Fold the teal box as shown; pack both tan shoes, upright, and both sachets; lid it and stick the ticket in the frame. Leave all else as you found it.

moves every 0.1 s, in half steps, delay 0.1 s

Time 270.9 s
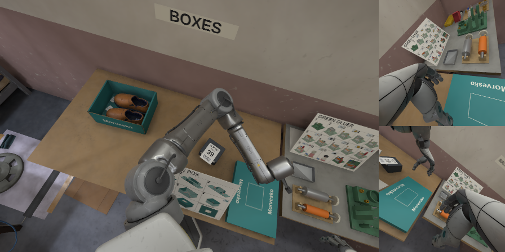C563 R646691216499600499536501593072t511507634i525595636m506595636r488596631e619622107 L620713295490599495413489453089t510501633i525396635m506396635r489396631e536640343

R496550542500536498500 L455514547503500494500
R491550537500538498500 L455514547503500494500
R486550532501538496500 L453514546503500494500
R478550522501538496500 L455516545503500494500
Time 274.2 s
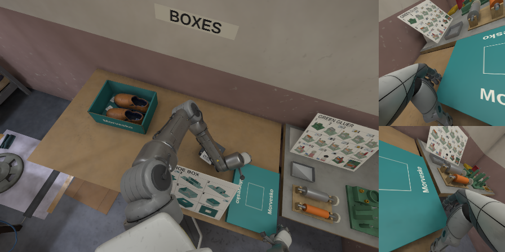C563 R632758225500600500588500548089t510498634i525603636m506603636r488604631e605681127 L600758315499600500412499453089t510501633i525396635m506396635r489396631e511666345

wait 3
Rm500499500r500498500 Lt500497500i500502500m500502500r500501500
Rt501503500i500497500m500496500r500495500 Lt501494500i500505500m500506500r500504500
Lt501494500i500505500r500505500
Rm500496500r500495500 Lt501494500i500505500m500505500
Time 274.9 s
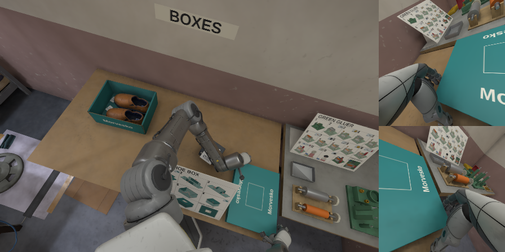C563 R632759225500600500588500548086t510500634i525602636m506601636r488601631e605682128 L600759315500600500412500453082t511497634i525399635m506400635r489398631e511666344

Rt500503500i500497500m500495500r500495500 Lt501494500i500505500m500505500r500505500
Rr500495500 Lt501494500i500505500m500505500r500505500
Rt500503500m500495500r500495500 Lt501495500i500505500m500505500r500505500
Rt500503500i500497500m500495500r500495500 Lt501495500i500505500m500505500r500505500
